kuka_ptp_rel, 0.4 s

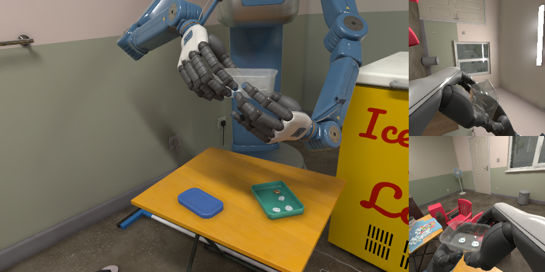R joints 33 39 -38 106 32 -52 77, 822 -145 929, 25 64 -73, 95 -31 5, 67, tips 23 17 177, 29 106 178, 5 104 178, -18 102 173, -39 101 155. L joints 49 5 -79 30 31 69 145, 827 -102 915, -22 -75 62, -96 28 0, 74, tips 24 -25 179, 33 -120 181, 4 -120 181, -18 -76 171, -48 -101 160. Torso joints 399. Camera 1567 -163 1105, -92 -8 -39, -6 100 -6

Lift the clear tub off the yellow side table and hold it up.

R: GRIP(52.1)
R: SET_thumb({thumb_x -1.6, thumb_y -0.1, thumb_z -0.3})
L: PTP_REL {A1 -0.06, A2 0.22, A3 0.03, A4 0.41, A5 0.01, A6 -0.16, A7 -0.11}
L: GRIP(54.3)
L: SET_thumb({thumb_x -4.5, thumb_y -9.5, thumb_z -1.6})
L: SET_index({index_x 0.2, index_y 5.5, index_z 0.9})
L: SET_middle({middle_x 0.1, middle_y 9.1, middle_z 2.1})
L: SET_ring({ring_x 0.7, ring_y 1.3, ring_z -1.2})
